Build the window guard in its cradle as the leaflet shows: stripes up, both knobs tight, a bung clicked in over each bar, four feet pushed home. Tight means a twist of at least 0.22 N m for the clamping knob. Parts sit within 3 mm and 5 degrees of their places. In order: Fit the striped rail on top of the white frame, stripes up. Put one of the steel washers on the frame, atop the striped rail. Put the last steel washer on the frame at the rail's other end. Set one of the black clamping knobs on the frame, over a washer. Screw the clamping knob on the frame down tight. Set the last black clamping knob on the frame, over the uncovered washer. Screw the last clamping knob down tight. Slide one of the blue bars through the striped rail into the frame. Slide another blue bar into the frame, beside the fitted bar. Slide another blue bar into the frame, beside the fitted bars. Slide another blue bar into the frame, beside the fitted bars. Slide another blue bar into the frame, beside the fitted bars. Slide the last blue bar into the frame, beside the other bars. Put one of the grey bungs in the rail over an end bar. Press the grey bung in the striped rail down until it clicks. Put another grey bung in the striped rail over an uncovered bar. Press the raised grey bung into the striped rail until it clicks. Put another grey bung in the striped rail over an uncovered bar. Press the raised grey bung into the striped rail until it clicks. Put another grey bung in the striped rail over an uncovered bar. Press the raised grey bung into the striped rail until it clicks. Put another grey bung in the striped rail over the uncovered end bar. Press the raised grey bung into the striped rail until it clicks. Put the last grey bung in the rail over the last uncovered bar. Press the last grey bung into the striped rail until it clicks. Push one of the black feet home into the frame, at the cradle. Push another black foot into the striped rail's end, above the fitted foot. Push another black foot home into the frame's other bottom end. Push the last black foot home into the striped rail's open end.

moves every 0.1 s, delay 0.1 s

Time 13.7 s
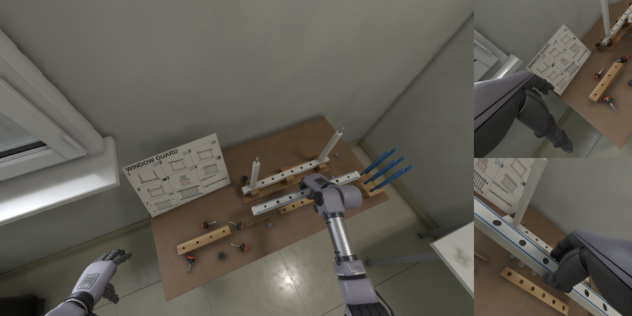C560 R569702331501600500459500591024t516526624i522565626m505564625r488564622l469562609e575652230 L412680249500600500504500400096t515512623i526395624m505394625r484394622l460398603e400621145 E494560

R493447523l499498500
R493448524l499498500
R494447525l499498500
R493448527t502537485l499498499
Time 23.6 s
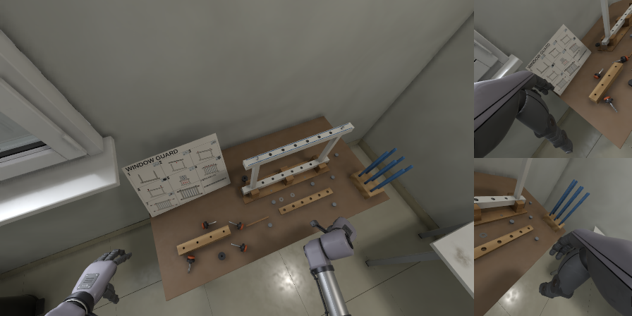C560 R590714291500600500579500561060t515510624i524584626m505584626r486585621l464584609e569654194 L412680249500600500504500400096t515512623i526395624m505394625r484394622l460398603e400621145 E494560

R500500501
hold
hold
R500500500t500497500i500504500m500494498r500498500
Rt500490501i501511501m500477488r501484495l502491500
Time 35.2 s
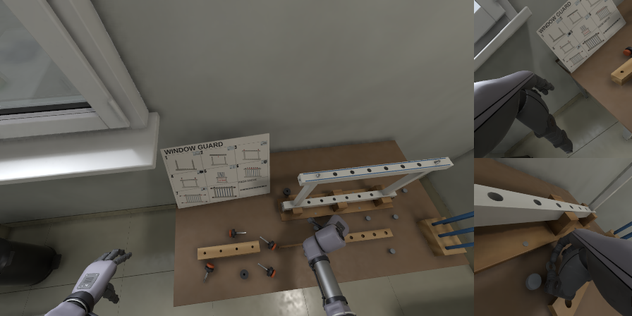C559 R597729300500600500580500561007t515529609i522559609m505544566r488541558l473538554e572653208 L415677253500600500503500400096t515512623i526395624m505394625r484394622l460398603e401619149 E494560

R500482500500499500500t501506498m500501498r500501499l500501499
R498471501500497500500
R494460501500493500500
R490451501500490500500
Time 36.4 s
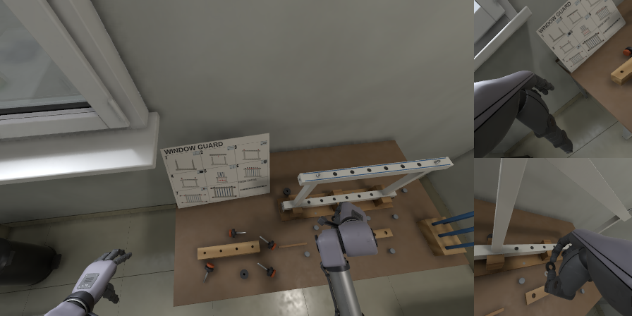C559 R585676296501600500554499584007t515529609i522559610m505545564r488542557l472539552e573652197 L415677253500600500503500400096t515512623i526395624m505394625r484394622l460398603e401619149 E494560

R484445499499489500500
R482446507499489501500
R480446515499488501500
R478452523499488500500
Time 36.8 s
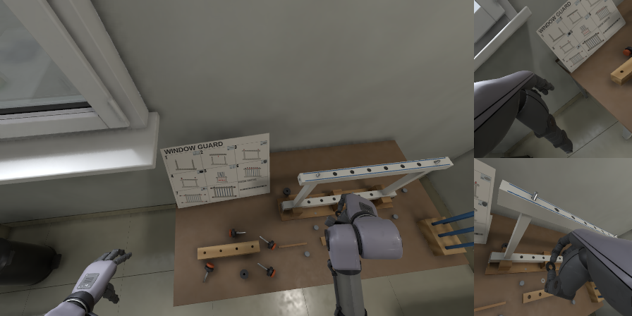C559 R577651297500600500538500593007t515529609i522559610m505545564r488542557l472539552e567654211 L414677253500600500503500400096t515512623i526395624m505394625r484394622l460398603e401619149 E494560

R477457532499488500500 L500500500
R476465539500488500500
R477473543500488500500
R480485539500490500500
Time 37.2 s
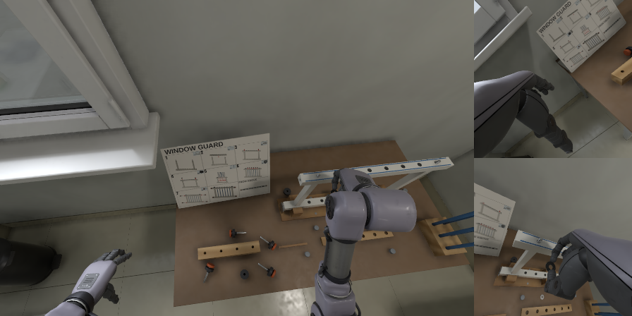C559 R569638309501600500524500597007t515529609i522559610m505545564r488542557l472539552e554650238 L415677253499600500503500400096t515512623i526395624m505394625r484394622l460398603e401619149 E494560

R484495531500492500500
R491502518
hold
hold
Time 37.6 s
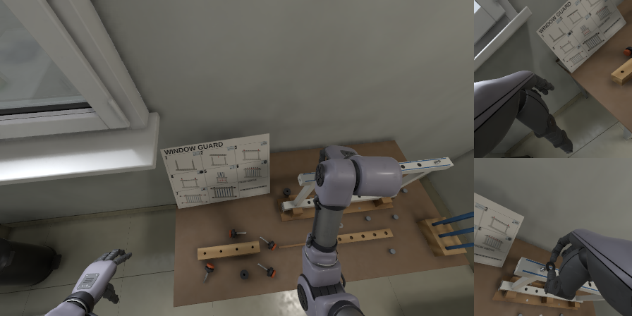C559 R564636320501600500514500599007t515529609i522559610m505545564r488542557l472539552e551647245 L415677253500600500503500400096t515512623i526395624m505394625r484394622l460398603e401619149 E494560

hold
hold
hold
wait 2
R500506501500499500500
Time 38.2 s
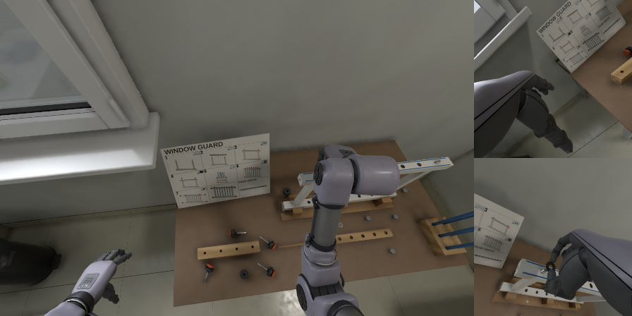C559 R564636320501600500515500599007t515529609i522559610m505545564r488542557l472539552e551647244 L415677253500600500503500400096t515512623i526395624m505394625r484394622l460398603e401619149 E494560

R501512501
R501514500
R501512500
R500509500
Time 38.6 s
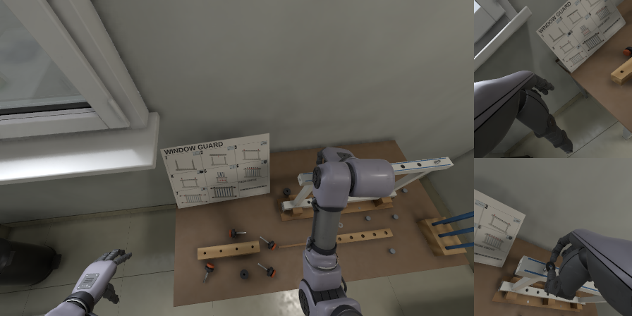C559 R564641321501600500514500599007t515529609i522559610m505545564r488542557l472539552e552648241 L414677253500600500503500400096t515512623i526395624m505394625r484394622l460398603e401619149 E494560

R500508500
R500507500
R500507500
R500505500
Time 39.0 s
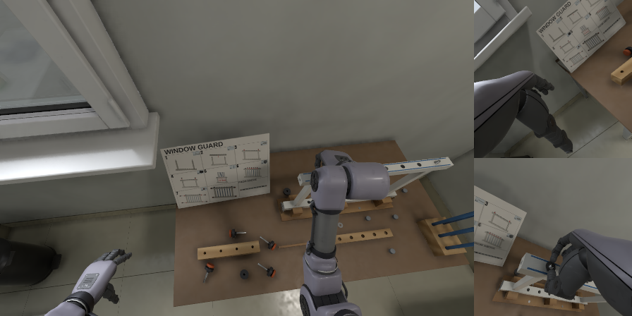C559 R564644321501600500514500599007t515529609i522559610m505545564r488542557l472539552e553649238 L415677253500600500503500400096t515512623i526395624m505394625r484394622l460398603e401619149 E494560

R500502500
hold
hold
hold
Rt502504498i500497498
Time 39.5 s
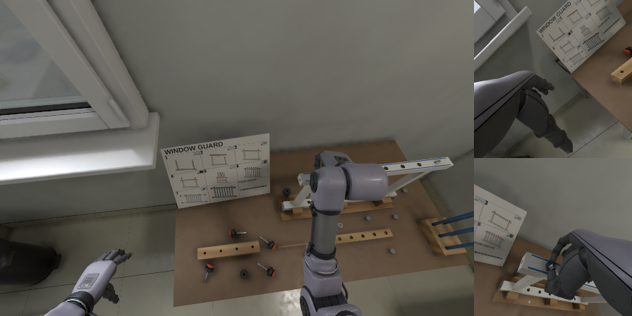C559 R564644321501600500514500599007t515529609i522559610m505545564r488542557l472539552e553649238 L415677253500600500503500400096t515512623i526395624m505394625r484394622l460398603e401619149 E494560

Rt501501500i500499500
Rt500499500i500501500
hold
Rt499498500i500501500
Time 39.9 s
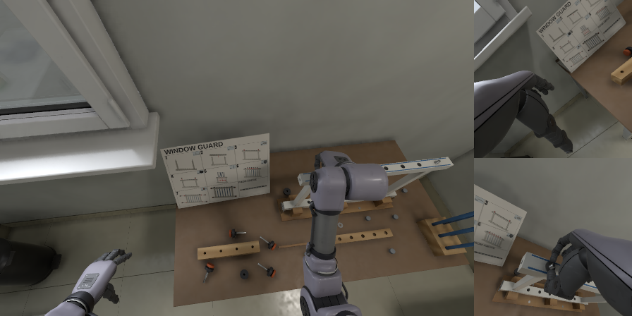C559 R564644321501600500514500599008t516529609i522559610m505545564r488542557l472539552e553649238 L415677253500600500503500400096t515512623i526395624m505394625r484394622l460398603e401619149 E494560

Rt500497500i501505500m500499504r500499503l500499503
Rt500494500i501508500m500500506r500499505l500499504
Rt500496500i501508500m500499507r500498506l500499505
Rt500498500m500500506r500499505l500499504
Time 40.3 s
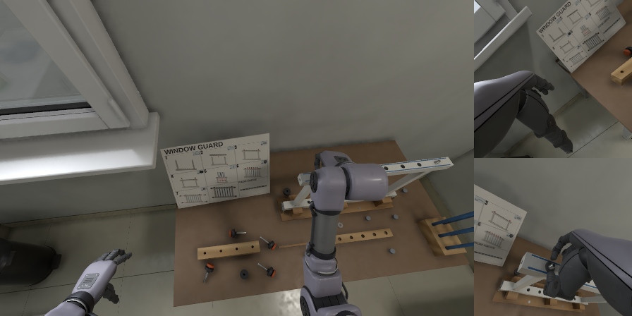C559 R564644321501600500514500599017t515524609i523567610m505544571r489540563l473538556e553649238 L415677253500600500503500400096t515512623i526395624m505394625r484394622l460398603e401619149 E494560

Rr500499504l500499503
R500498500
R500488500m500500501l500500501
R502478499500501500500t500499500i500501500l500500501
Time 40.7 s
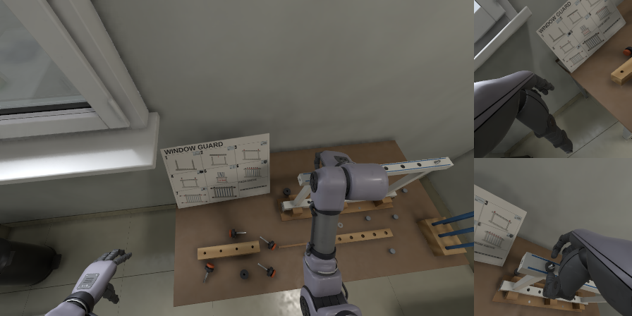C559 R564642320501600500514500599017t515524609i523569610m505544574r489540566l473538559e552649239 L415677253500600500503500400096t515512623i526395624m505394625r484394622l460398603e401619149 E494560

R509477492500506500500
R519485481500511500500
R527498470500516500500
R531509465499518500500
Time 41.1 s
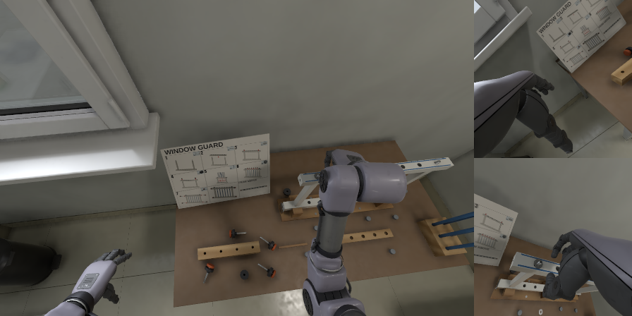C559 R570636314501600501527499596018t515523609i523569610m505544574r489540566l473537559e557649239 L415677253500600500503500400096t515512623i526395624m505394625r484394622l460398603e401619149 E494560

R531521463499519500500
R529529465500518500500
R525538469500518500500
R522544473500517500500
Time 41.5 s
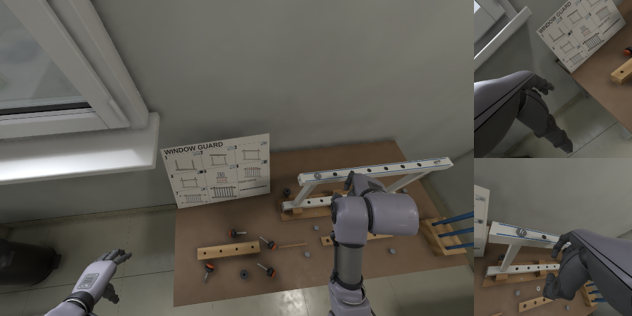C559 R582647300500600500551500586018t515523609i523569610m505544574r489540566l473537559e571653219 L415677253500600500503500400096t515512623i526395624m505394625r484394622l460398603e401618149 E494560

R518548479500516500500
R516550483500516500500
R515552488500515500500
R515553493500514500500
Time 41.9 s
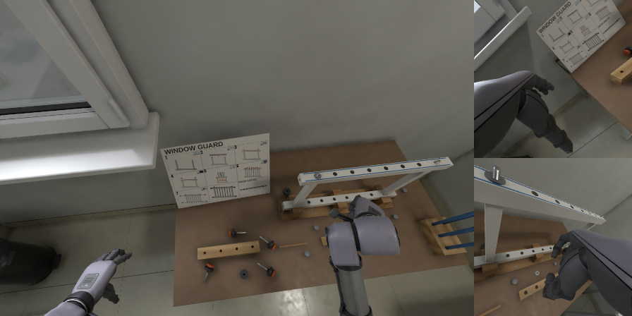C559 R589667293500600500569500572018t515523609i523569610m505544574r489540566l473537559e575652200 L414677253500600500503500400096t515512623i526395624m505394625r484394622l460398603e401619149 E494560

R516554497500514500500
R516553501500513500500
R518551506500512500500
R522550510501512499500
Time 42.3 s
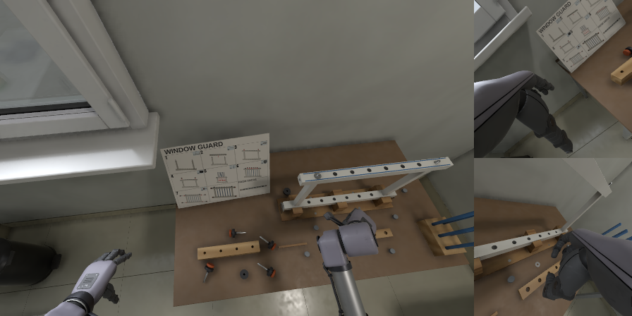C559 R597692293499600499582501557018t515523609i523569610m505544574r489540566l473537559e577651197 L414677253500600500503500400096t515512623i526395624m505394625r484394622l460398603e401619149 E494560

R526546514501512499500
R528543516500511500500
R530540518500510500500
R529538517501509500500
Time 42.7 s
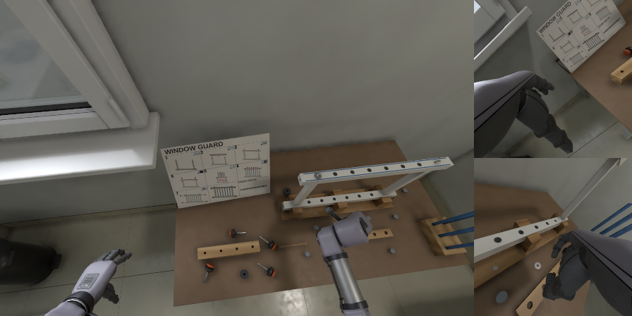C559 R607708299499600499589501545018t515523609i523569610m505544574r489540566l473537559e582651206 L415677253500600500503500400096t515512623i526395624m505394625r484394622l460398603e401619149 E494560

R520531511501507499500
R510523505500505499500
R503512502500503500500
hold
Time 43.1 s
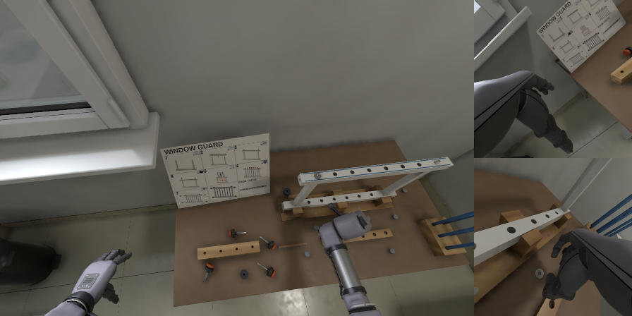C559 R613718302500600500593500537018t515523609i523569610m505544574r489540566l473538559e582651212 L414677253500600500503500400096t515512623i526395624m505394625r484394622l460398603e401619149 E494560

R500500501
hold
hold
hold
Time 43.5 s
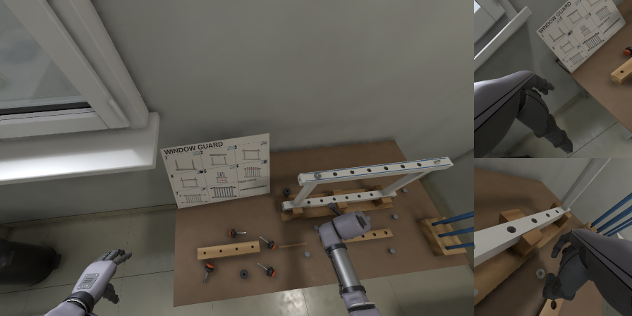C559 R613718302500600500593500537018t515523609i523569610m505544574r489540566l473537559e582651213 L414677253500600500503500400096t515512623i526395624m505394625r484394622l460398603e401619149 E494560

hold
R500510499
R500521499
R500526499
R500523500
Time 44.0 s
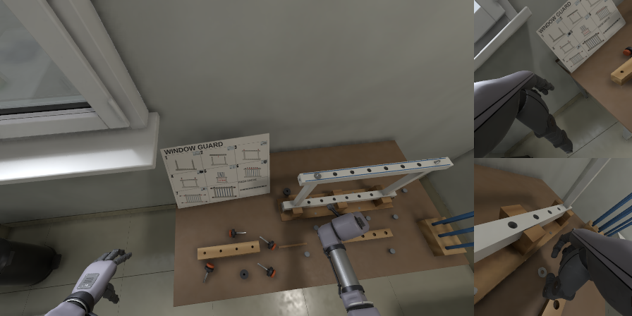C559 R613723302500600500593501537018t515523609i523569610m505544574r489540566l473538559e580652215 L414677253500600500503500400096t515512623i526395624m505394625r484394622l460398603e401619149 E494560

R500517500
R500512500
hold
hold
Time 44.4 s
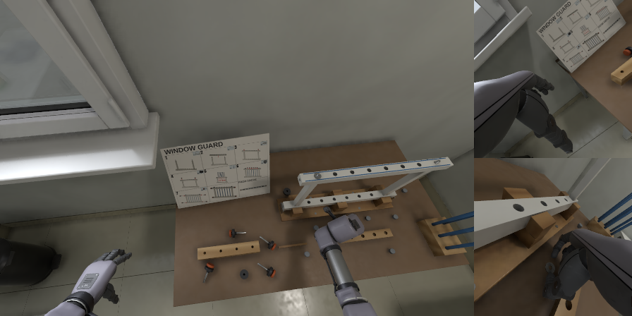C559 R613730302500600500593500538018t515523609i523569610m505544574r489540566l473538559e579652217 L415677253500600500503500400096t515512623i526395624m505394625r484394622l460398603e401619149 E494560

R500500500
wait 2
R500501500
hold
R500501500
hold
R500502500
Rt500502500i500498500
R500501499t500505500i500495500
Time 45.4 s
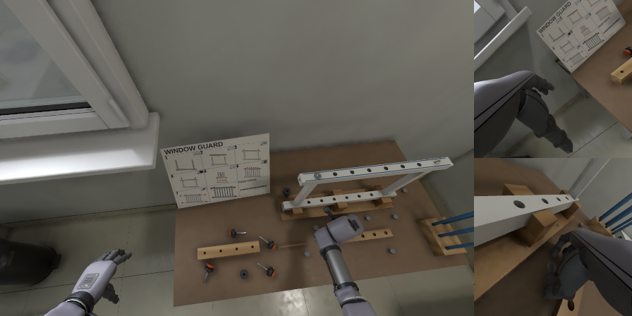C559 R613730302500600500593500538017t515524608i523568609m505544574r489540566l473537559e578652217 L415677253500600500503500400096t515512623i526395624m505394625r484394622l460398603e401619149 E494560

hold
Ri500495500
R500501500i500496500
Rt500501500i500496500
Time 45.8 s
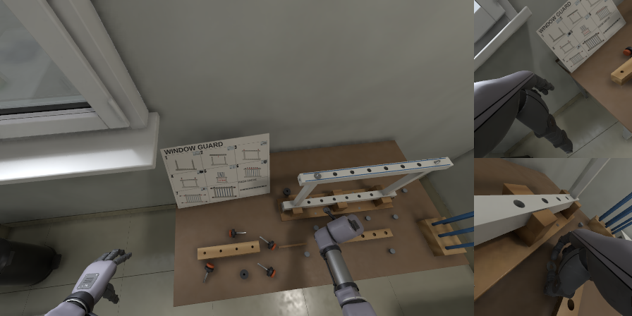C559 R613730302500600500593500538010t516528608i522563609m505544574r489540566l473538559e578652217 L415677253500600500503500400096t515512623i526395624m505394625r484394622l460398603e401619149 E494560

Rt500502500i500496500
Rt500503500i500496500
Rt500504500i500496500
Rt500501499i500499499
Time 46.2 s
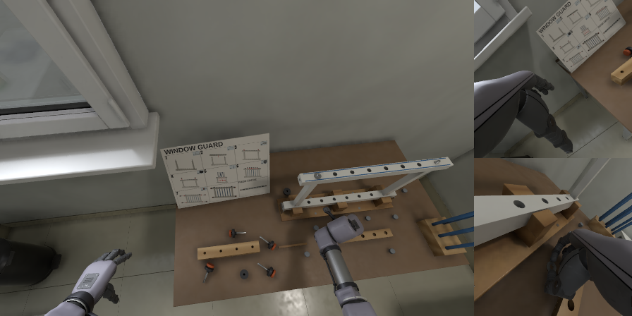C559 R613730302500600500593500538008t515529609i522560610m505544574r489540566l473537559e578652217 L415677253500600500503500400096t515512623i526395624m505394625r484394622l460398603e401619149 E494560

Rt501503498i500497498m500500497r500500497l500500498
hold
Rt501505499i500496499m500500497r500500497l500500497
Rm500500497r500500497
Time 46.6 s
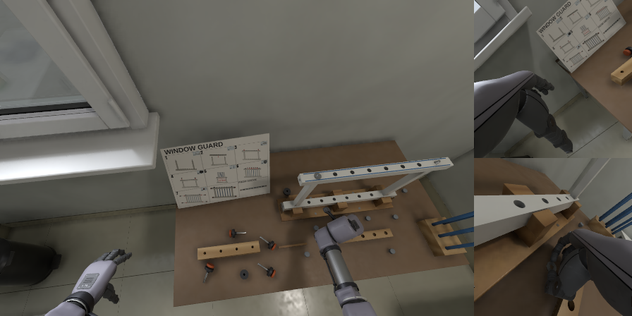C559 R613730302500600500593500538008t515529608i522560609m505544571r489540563l473538557e578652217 L415677253500600500503500400096t515512623i526395624m505394625r484394622l460398603e401619149 E494560

hold
Rm500500497r500500497l500500498
hold
R500500500m500500497r500501498l500500498
R500497500
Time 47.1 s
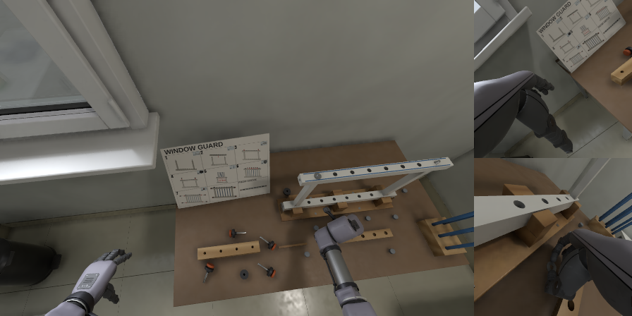C559 R613730302500600500593500537008t515529608i522560610m505544567r489540559l473538555e578652217 L415677253500600500503500400096t515512623i526395624m505394625r484394622l460398603e401619149 E494560

R500493499i500495498m500500497r500501499l500501498
R500485499
R500477500m500501499r500501499
R502464500
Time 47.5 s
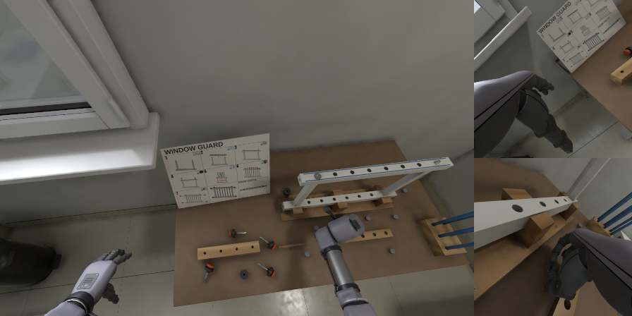C559 R613725301500600500593500537007t515529609i522559610m505544564r488541558l473538553e580652214 L415677253500600500503500400096t515512623i526395624m505394625r484394622l460398603e401619149 E494560

R503454499r500501499l500501499
R506447497
R509444495
R516446492
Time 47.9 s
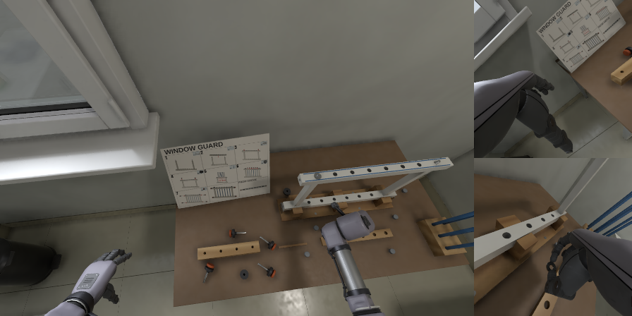C559 R615704300500600501593500537008t515529609i522559610m505545565r488542557l472539552e588649209 L414677253500600500503500400096t515512623i526395624m505394625r484394622l460398603e401619149 E494560

R522448489
R526450489
R527449492
R523449502
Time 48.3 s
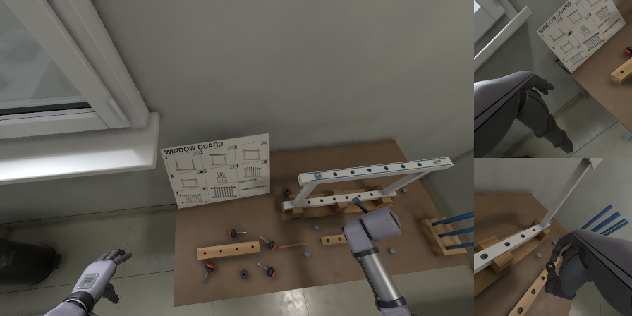C559 R625683296500600501593500537007t515530609i522559610m505545565r488542557l472539552e610638204 L415677253500600500503500400096t515512623i526395624m505394625r484394622l460398603e401618149 E494560

R518448512
R514447520
R514448523
R516451525
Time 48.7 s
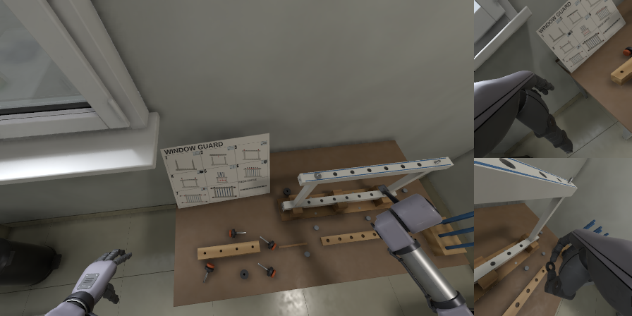C559 R630665302500600500593500537007t515530609i522559610m505545565r488542557l472539552e628621213 L415677253500600500503500400096t515512623i526395624m505394625r484394622l460398603e401618149 E494560

R518452527
R521454530500499499500
R524457532
R528463532
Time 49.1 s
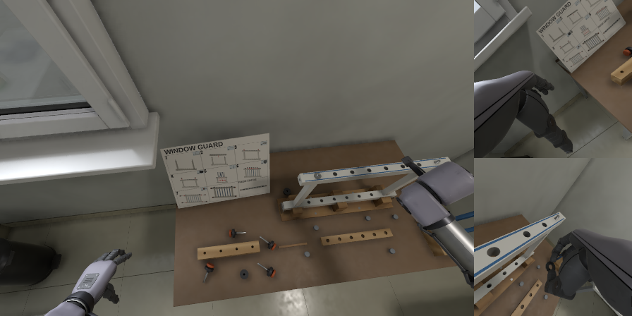C559 R638646313500600500592500538007t515530609i522559610m505545565r488542557l472539552e633612225 L415677253500600500503500400096t515512623i526395624m505394625r484394622l460398603e401619149 E494560

R533468533
R538477533
R538487530
R530500522
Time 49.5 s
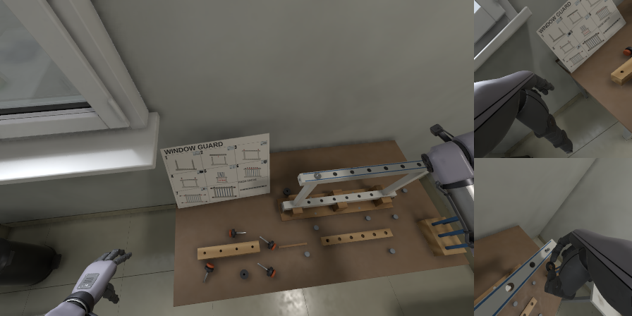C559 R654633328499600500592501538007t515530609i522559610m505545565r488542557l472539552e627614241 L415677253500600500503500400096t515512623i526395624m505394625r484394622l460398603e401619149 E494560

R519509514
R509510506
hold
hold
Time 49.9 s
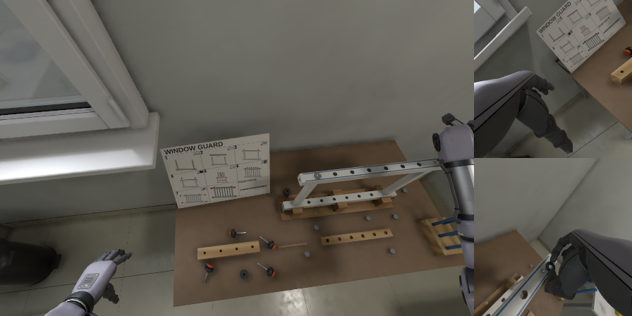C559 R659635332500600500592500538007t515530609i522559610m505545565r488542557l472539552e624616245 L414677253500600500503500400096t515512623i526395624m505394625r484394622l460398603e401619149 E494560

hold
R500501500
hold
hold
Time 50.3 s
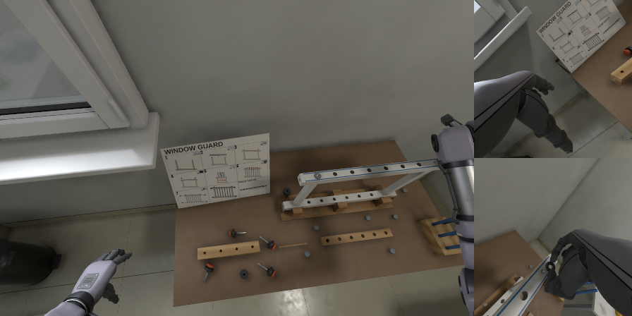C559 R659636331501600500592499538007t515530609i522559610m505545565r488542557l472539552e624616245 L415677253500600500503500400096t515512623i526395624m505394625r484394622l460398603e401619149 E494560

hold
R501506499
R501512499
R501515499
R501512500
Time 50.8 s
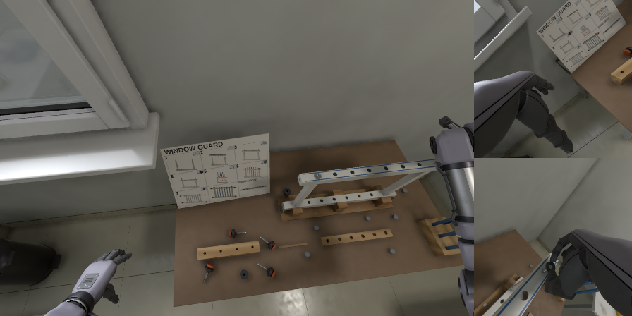C559 R659639331501600500592499538007t515530609i522559610m505545565r488542557l472539552e623617244 L415677253500600500503500400096t515512623i526395624m505394625r484394622l460398603e401619149 E494560

R501509500
R500507500
R499507500
R500507500
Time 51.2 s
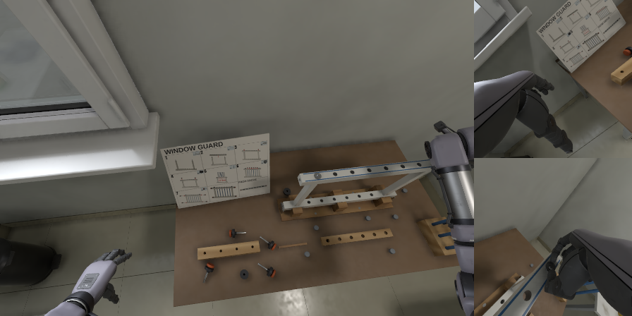C559 R660642331501600500592499538007t515530609i522559610m505545565r488542557l472539552e623618243 L415677253500600500503500400096t515512623i526395624m505394625r484394622l460398603e401619149 E494560

R500505500
hold
hold
hold
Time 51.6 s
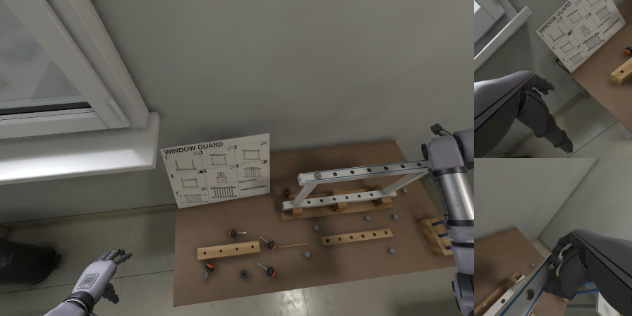C559 R659644331501600500592499538007t515530609i522559610m505545565r488542557l472539552e622619243 L415677253500600500503500400096t515512623i526395624m505394625r484394622l460398603e401619149 E494560

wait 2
Rt500501500i500499500
Rt500499500i500501500
hold
Rt500498500i500502500
Rt500497500i500505500m500499504r500499503l500499503
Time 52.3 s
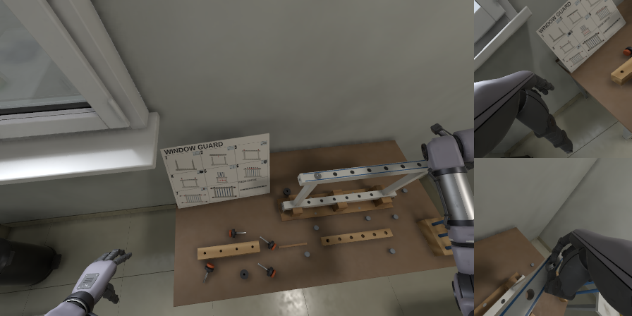C559 R659644331501600500592499538009t515528609i522560610m505545565r488542557l472539552e622619243 L415677253500600500503500400096t515512623i526395624m505394625r484394622l460398603e401619149 E494560

Rt500494500i501508500m500500506r500499505l500499505
Rm500499507r500499505
Rt500498500m500500505r500499505l500499504
Ri500502500m500500504r500499504l500499503
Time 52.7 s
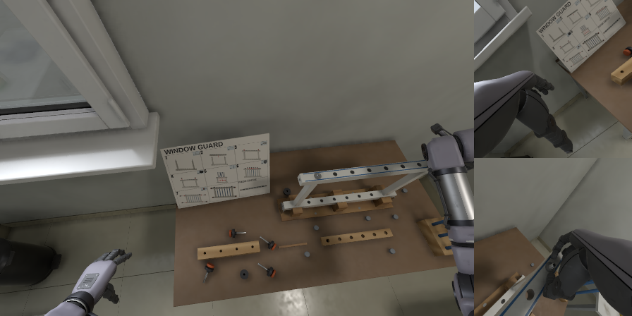C559 R659644331501600500592499538017t515523609i523568610m505544572r489541563l473538557e622619243 L415677253500600500503500400096t515512623i526395624m505394625r484394622l460398603e401619149 E494560

R500498500m500500502
R500488500
R499478498r500500501l500500501
R489476491
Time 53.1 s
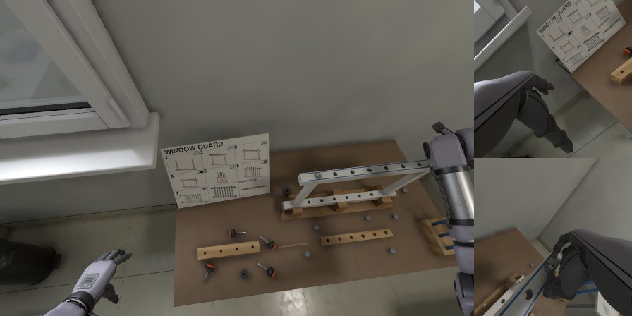C559 R659638331501600501592499538017t515524609i523569610m505544574r489540566l473537559e624617243 L415677253500600500503500400096t515512623i526395624m505394625r484394622l460398603e401619149 E494560

R477485481
R466495472500499500500
R461504467499498501500
R459512466499497501500
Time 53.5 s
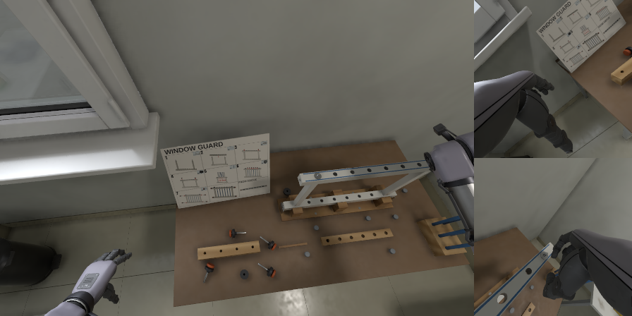C559 R647636321502600501592498539017t515524609i523569610m505544574r489540566l473537560e633610231 L415677253500600500503500400096t515512623i526395624m505394625r484394622l460398603e401619149 E494560

R459519467
R460526469499498501500
R463531470499498502500
R465534471499497502500
